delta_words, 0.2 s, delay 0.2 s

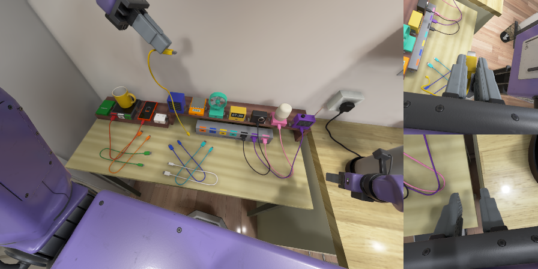R 470 532 160, 7 90 43, 99 0 -16, 28. L -90 181 363, 68 66 -30, -12 -31 -94, 16. Base. Head 16 57. Camera 679, 0 84 54, 100 0 0

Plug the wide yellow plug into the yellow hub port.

R left 1 open 1 L right 45 up 21 near 42 tipnear 3 cw 23 tipleft 6 close 15
